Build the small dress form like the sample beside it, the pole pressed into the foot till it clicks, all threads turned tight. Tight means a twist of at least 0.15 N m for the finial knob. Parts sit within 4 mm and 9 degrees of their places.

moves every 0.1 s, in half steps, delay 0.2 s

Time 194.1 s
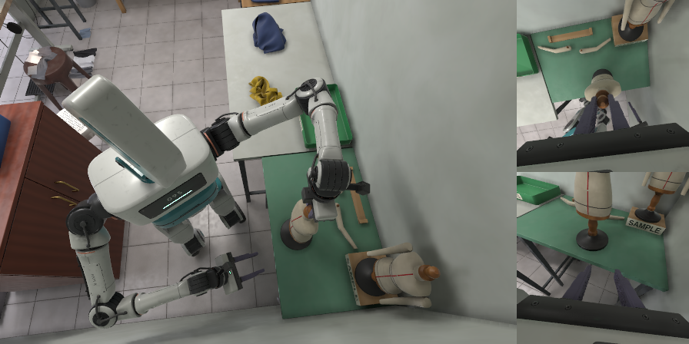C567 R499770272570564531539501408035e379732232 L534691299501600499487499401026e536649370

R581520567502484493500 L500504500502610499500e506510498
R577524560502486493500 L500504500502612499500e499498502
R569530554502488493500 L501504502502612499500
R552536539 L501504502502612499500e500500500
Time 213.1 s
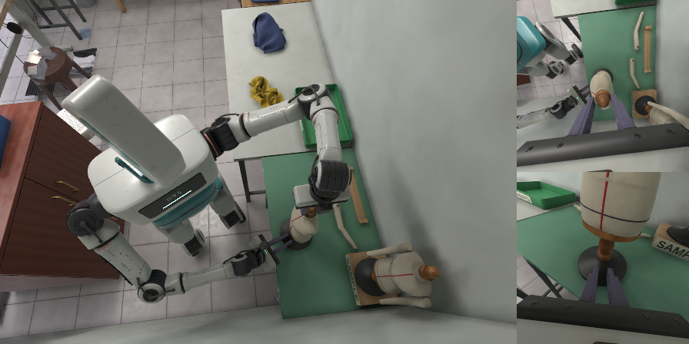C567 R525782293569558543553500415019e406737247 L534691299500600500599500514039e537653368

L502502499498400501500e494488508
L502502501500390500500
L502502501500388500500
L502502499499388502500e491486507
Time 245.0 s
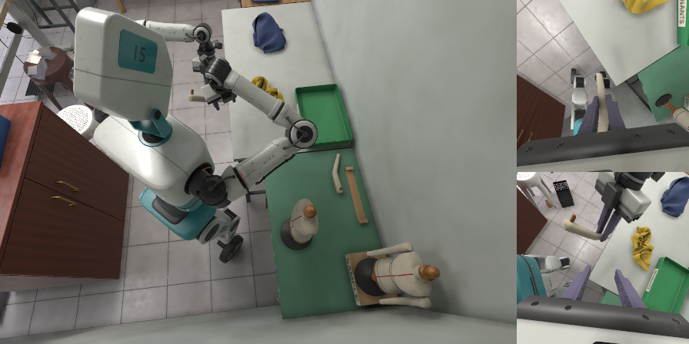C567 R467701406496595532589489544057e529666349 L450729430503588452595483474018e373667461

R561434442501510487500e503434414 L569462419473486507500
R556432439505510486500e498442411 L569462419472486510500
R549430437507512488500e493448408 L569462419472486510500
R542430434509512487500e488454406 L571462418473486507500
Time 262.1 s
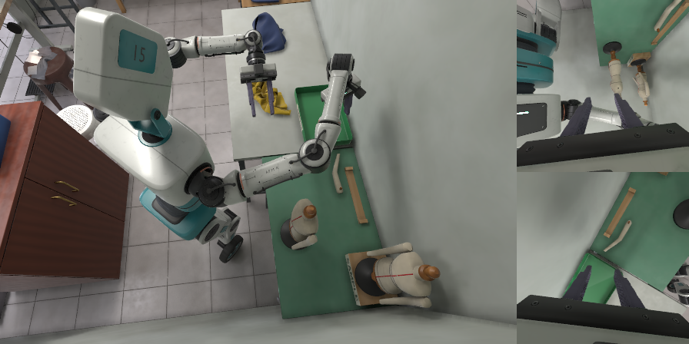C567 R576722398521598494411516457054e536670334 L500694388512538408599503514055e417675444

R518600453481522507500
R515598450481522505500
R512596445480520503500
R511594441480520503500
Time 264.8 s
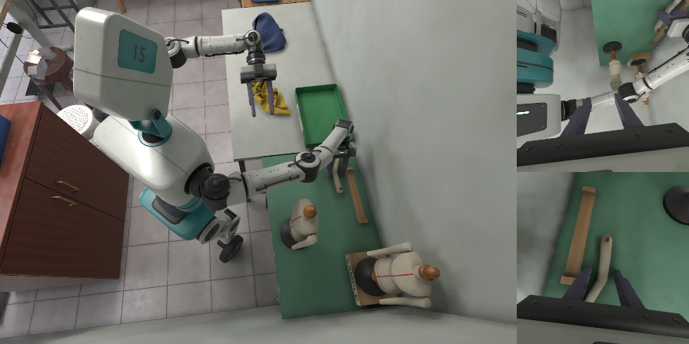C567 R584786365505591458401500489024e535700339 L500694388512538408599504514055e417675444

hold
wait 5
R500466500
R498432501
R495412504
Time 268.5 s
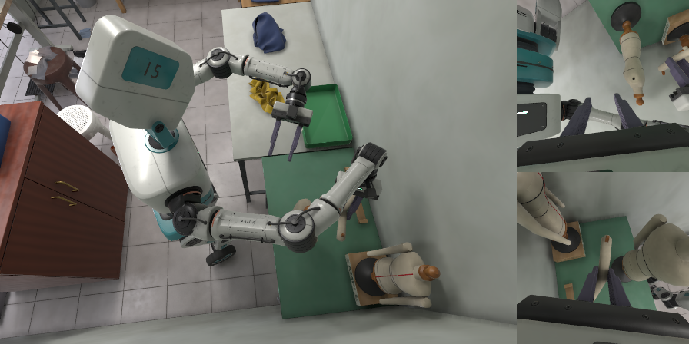C567 R564725289486591460406500534023e516663272 L513694335464538415593504462055e467675428

L500500500 B501500434
B501500441
B501500449
R501500502 L501500502 B501500458
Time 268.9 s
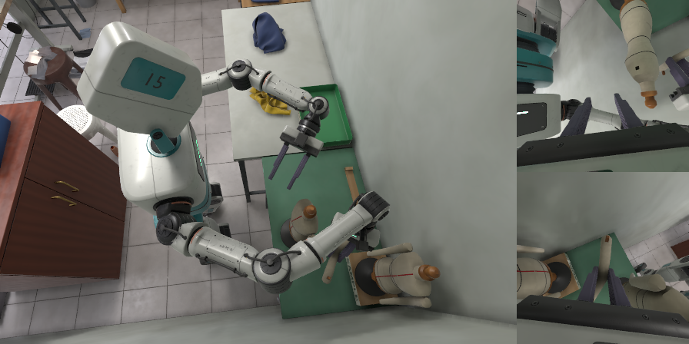C567 R553725262479591463413500550023e501663252 L511694317449538423584504447055e484675414

B501500468
R501500504 B500500478
B500500489
R501498504 L501500504
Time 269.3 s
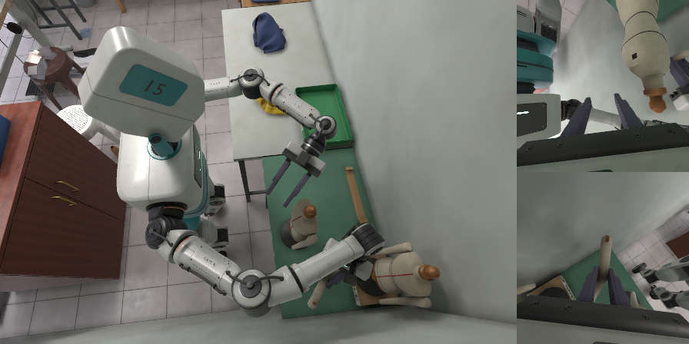C567 R544725248475591466419500558023e492663243 L508694307442538428578504438055e492675406

hold
hold
R499500498
hold
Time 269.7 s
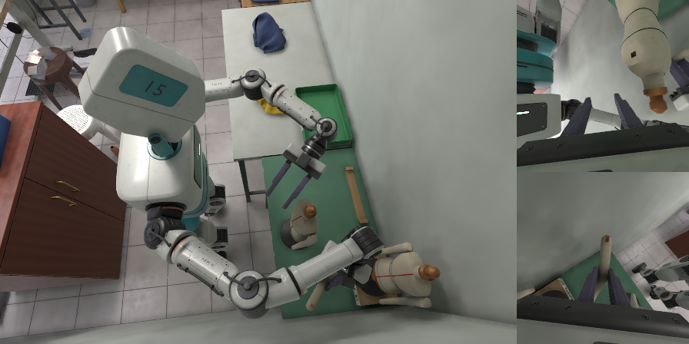C567 R544724248475591466419500559023e491663243 L508694307441538428578504438055e492675406

hold
L500500500
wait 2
R521490523512488492500
R541480549522474483500
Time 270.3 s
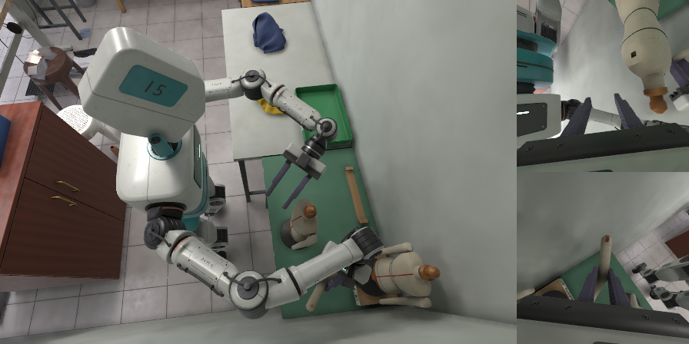C567 R544724248475591466419500559023e491663243 L508694307441538428578504438055e492675406

R548474559527470478500
R546474562528470480500
R544472562526468480500
R543468565525468478500
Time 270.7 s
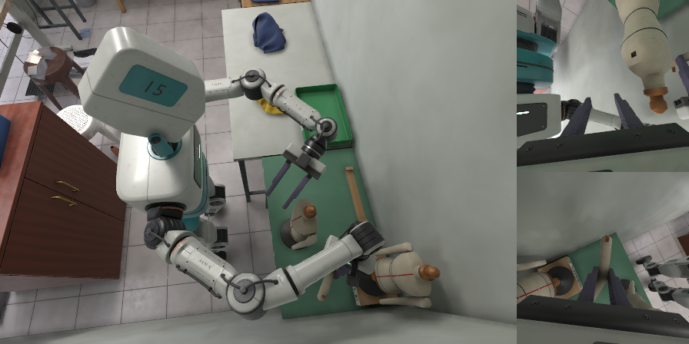C567 R555719262496598482408503538023e490661242 L508694307441538428578504438055e492675406

R539462566523468477500
R537458566523466477500
R533456568521466478500
R530454571519466478500
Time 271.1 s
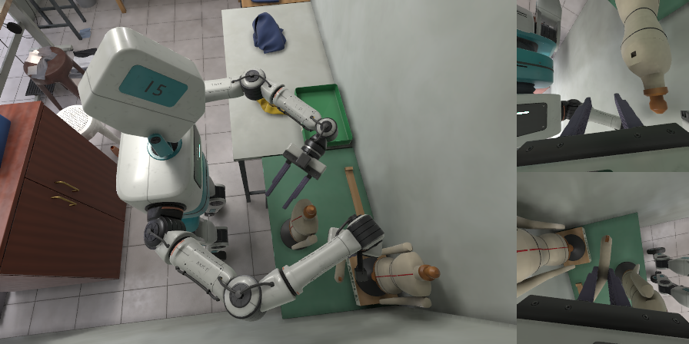C567 R563710276514599501402514515023e489660241 L508694307441538428578504438055e492675406

R526450572518466476500
R520448573518466474500
R516448574516464475500
R513448575516464475500
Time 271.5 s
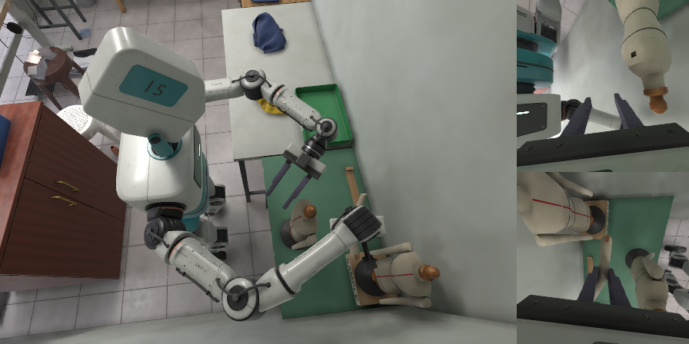C567 R568699292529594519405531492023e488659241 L508694307441538428578504438055e492675406

R507448579514464475500
R503446578514466475500e499494502 L501502502499500498503
R497444580514466475500 L496508509491506484500
R493444579511464474500 L493516521483512469500
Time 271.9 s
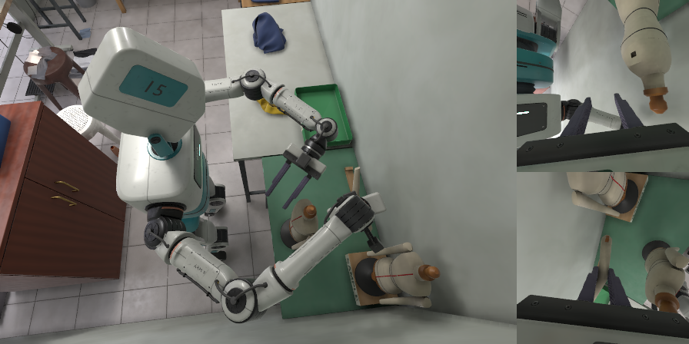C567 R570689307537586536416547474023e488659241 L508695307442538428578503438055e492675406

R488446578511464474500 L490520525481514462500
R484448577511466474500 L491522527481514460500
R478448577513466472500 L492522529481516462500
R472448578513464472500 L493522529479516462500
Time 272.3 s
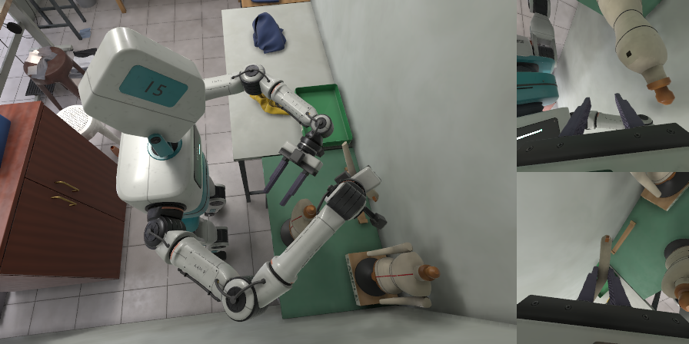C567 R567677324541574553436565459023e489659242 L506699312446544428569474432058e491676415

R467450576511466474500 L493522529479514462500
R463452575511466474500 L492522531481514462500
R458452574513466472500 L493520533481514462500
R455452571513466472500 L492520531481516462500
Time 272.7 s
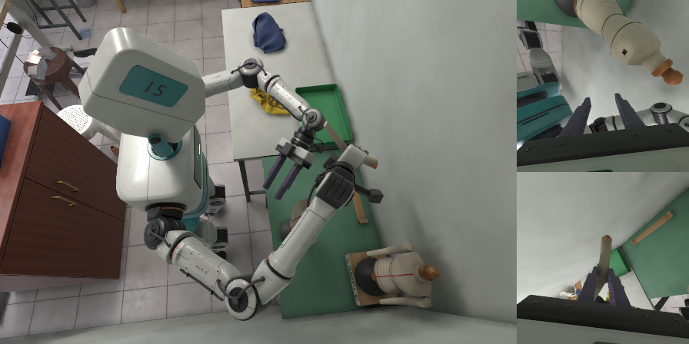C567 R560666341539560570463580452023e490661243 L504703319451548427549446431058e489679425

R450454568513466473500 L492520531481516462500
R445456565515466473500 L492520531479514462500
R442458560517468470500 L495520533480514464500
R439458556517470472500 L495520533482516464500
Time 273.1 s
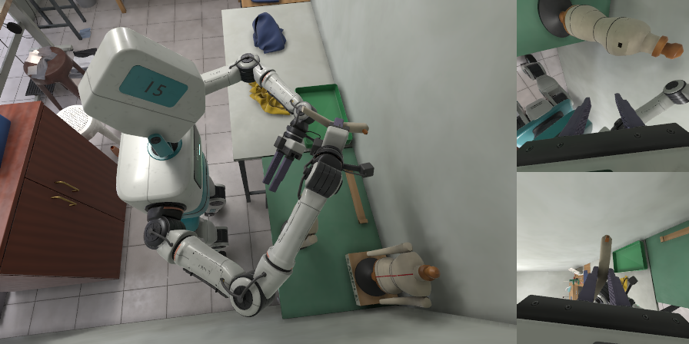C567 R549656356530545584493589455023e493664245 L503708325458551425523426437058e486684435

R435458551517470472500e510518506 L492520531481516462500
R438462544518472474500e510520506 L491518527482514464500
R462478527512482484500 L497510518488508478500
R488492508
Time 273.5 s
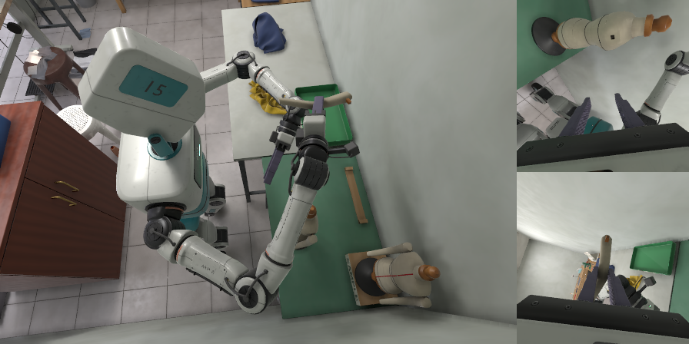C567 R534647368517527595523593470023e495668246 L501712333464551422491415449058e481689444

L500502500
R501500498500500500500
hold
R495498504501498498500 L499500502499500498500
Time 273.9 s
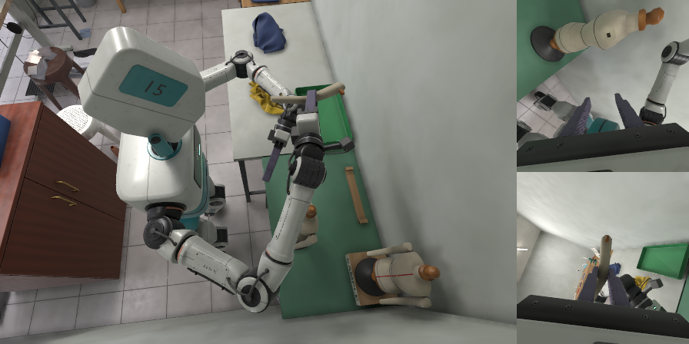C567 R534646368516525595524593471023e495669246 L501713333464550421490414449058e480690445

R471484514509488487500 L497508511493506483500
R443470528518478476500 L494516522485512469500
R431464529524474473500 L493518527479514462500
R430464524525476472500 L493518527479514462500
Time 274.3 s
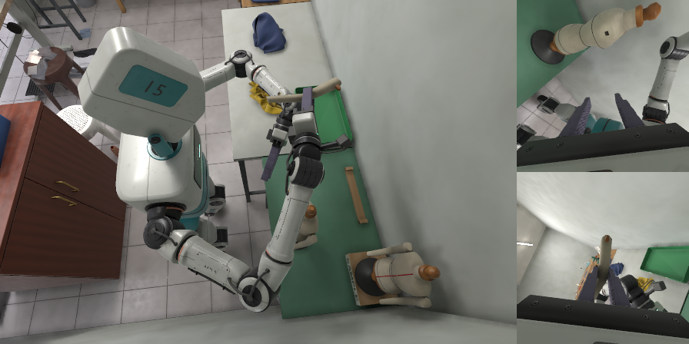C567 R527643371510518598535592480023e496672247 L500714335467550420478414455058e478692448

R433466512528478474500 L492518525481514462500
R435466504530478473500 L492518523481516462500
R436468495532480474500 L491516521479516462500
R442470487534484474500 L493516519479514462500
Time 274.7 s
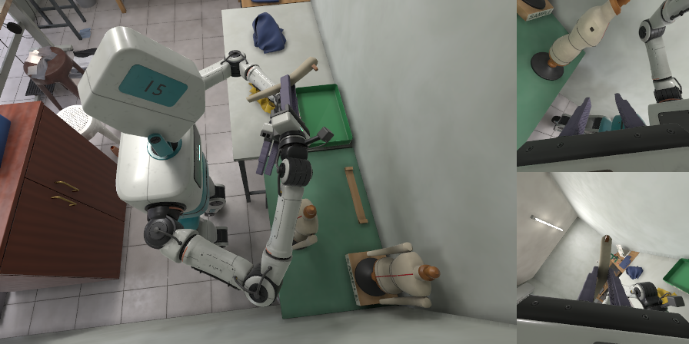C567 R512635374494497600555584506023e499683250 L499718341472547416448419472058e471699455

R449474479537488475500 L490516517481514462500
R455478471539492477500 L490516515481516462500
R464482460540496479500 L491518513479516462500e473524516
R473488454540500479500 L490518509479514462500
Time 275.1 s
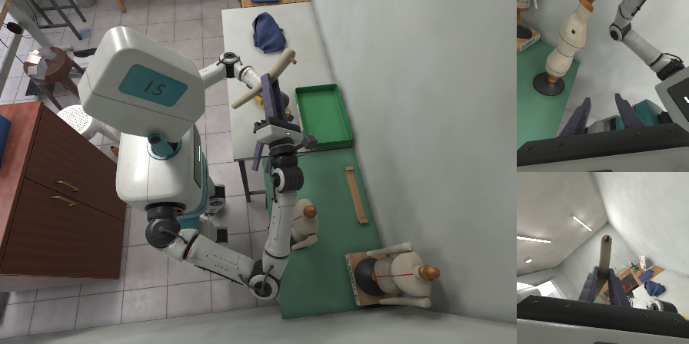C567 R500629368482469593568564535023e499700253 L496722345476541412422438492058e464706459

R484496448540506481500 L489514505481514462500
R490506443541512482500 L490514503481516462500
R501518437537518485500 L490516501479516462500
R511530437536522488500 L489516497479514462500
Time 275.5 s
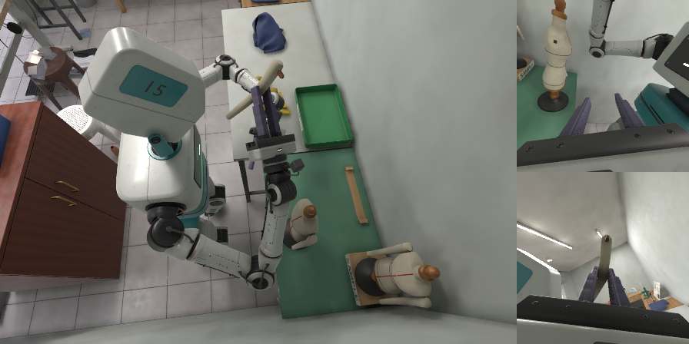C567 R497628358481448583577544545023e493723259 L494725346477536409409460507058e459712461

R518544439532528489500 L488514493481514462500
R523558442526534491500 L489512491482514464500
R527576447517540493500 L492508494488508478500
R528592453509542495500 L498504499496502493500
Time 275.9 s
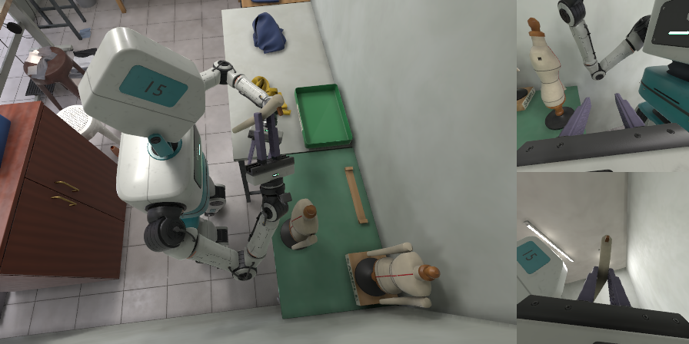C567 R501638344493430571589528535023e475746265 L492729345476529407403489521058e455719460

R527606461501542498500
R523620471491542498500
R517630479481538499500
R509634487475532499500
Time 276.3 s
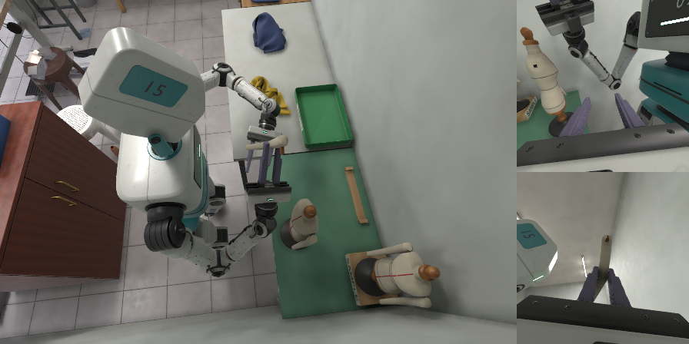C567 R507664334518430570597525501023e447761267 L492729345476528407403492522058e455720460

R500636494471526500500
R493636496467520501500
R484636494465514499500
R476636494463508500500
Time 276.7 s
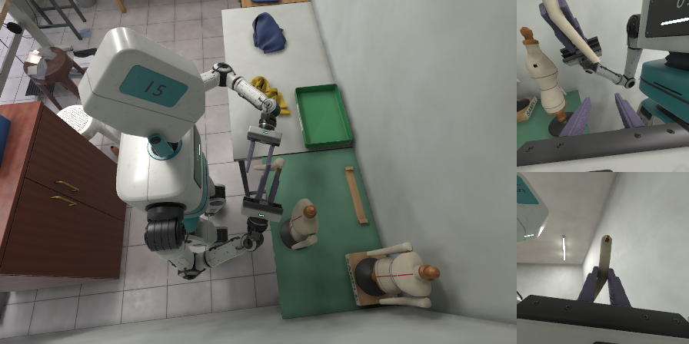C567 R507694333531447579595522477023e422762264 L492729345476528407403492522058e455720460

R465636493461502501500e429474468
R458634489461498501500
R452630482461492501500
R446626478463490502500
